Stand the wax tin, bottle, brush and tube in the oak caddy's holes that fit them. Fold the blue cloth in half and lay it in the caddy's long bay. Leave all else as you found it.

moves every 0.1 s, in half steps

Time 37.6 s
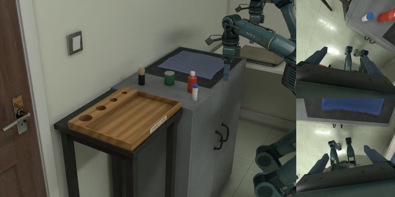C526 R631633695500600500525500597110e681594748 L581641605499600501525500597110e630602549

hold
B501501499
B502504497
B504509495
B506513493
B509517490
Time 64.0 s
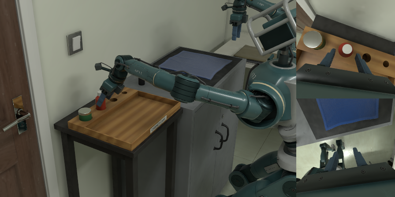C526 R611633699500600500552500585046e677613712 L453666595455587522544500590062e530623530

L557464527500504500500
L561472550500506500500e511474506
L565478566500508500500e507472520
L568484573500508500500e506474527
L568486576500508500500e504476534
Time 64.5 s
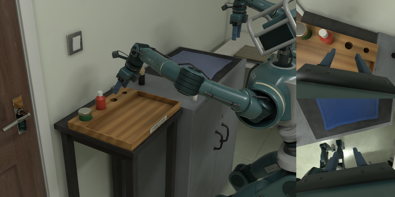C526 R612633699500600500552500585046e677613712 L470659609456587525549500587062e533616531

L567486577500508500500e504476540
L563486578500508500497e503478548
L554488583500508500500e503482560
L544492590501508499500e502486568
L531494594501508499500e502492579
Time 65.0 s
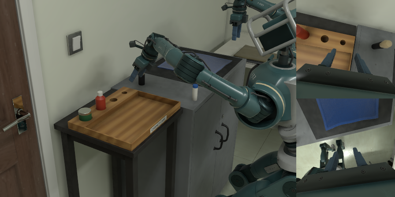C526 R612633699500600500552500585046e676613712 L486655632458587527555500583059e534610546

L523496597500508500500e504498588
L520496600500508500500e506504594
L519496602500508500500e512508594
L518500597500508500500
L516502593501506501500
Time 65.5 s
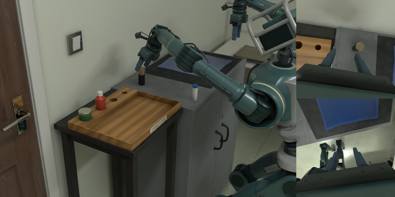C526 R612633699500600500552500585046e677613712 L492654659461587530561500579059e537612571

L513506574501504501500
L511512554500504500500
L506514530
L501512513501502501500
L500506503
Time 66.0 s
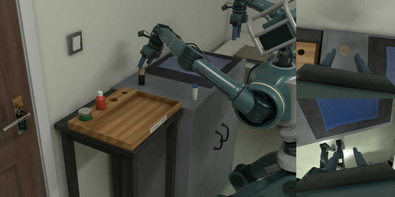C526 R611633699500600500552500585046e677613712 L495657672461587531564500577059e540617584

hold
hold
hold
L497508503
L496518504
L493532507
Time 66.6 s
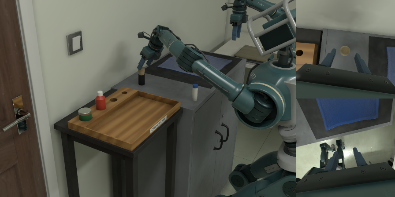C526 R612633699500600500552500585046e677613712 L494660673461587532564500577059e539618584

L488542508e495518510
L490546509e497518511
L491542508501500499500e495520510
L493536507e494520508
L493534504e494518508
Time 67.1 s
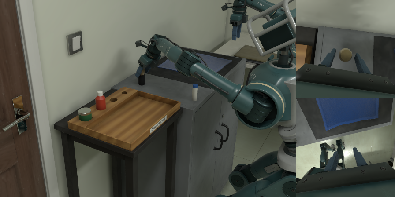C526 R612633699500600500553500585046e677613712 L492670675462587532564500577059e538623587

L494526505e498512507
L497516503
L499508501
L500502500
hold
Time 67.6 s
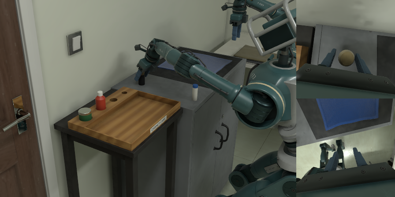C526 R611633699500600500552500585046e677613712 L490675676462587532564500577059e537625587

L500498500500500500463
hold
hold
hold
hold
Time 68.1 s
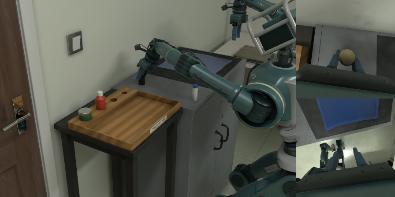C526 R612633699500600500552500585046e677613712 L490675676462587532564500577033e537625587

hold
hold
hold
L500490500
L500478500
L499460499
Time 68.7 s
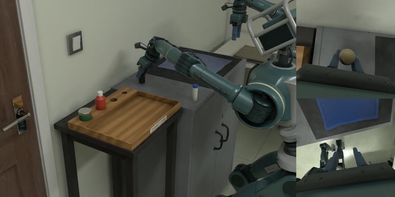C526 R611633699500600500552500585046e677613712 L491672675462587532564500577032e538624587

L495448491
L487448474500496500500
L475458455500494500500
L464476433499492499500e484478450
L456488418500490500500e478480434
